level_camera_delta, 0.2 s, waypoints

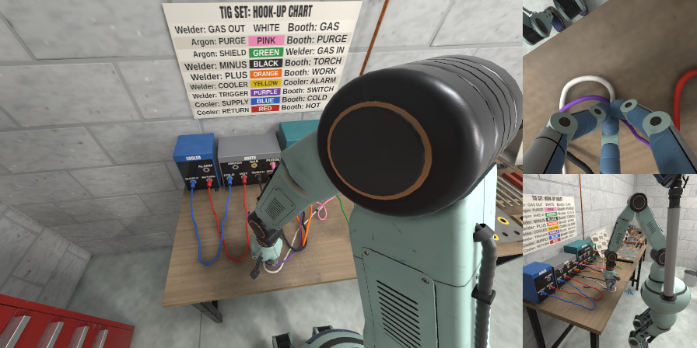R 15 652 241, 0 100 2, -62 -1 78, 0, tips 0 -6 148, 7 3 149, -5 4 149. Base. Head -8 46. Camera 685, 0 72 69, 100 0 0

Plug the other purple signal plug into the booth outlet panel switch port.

R500500494499502500504t500513493i484492491m516490489 B500500500
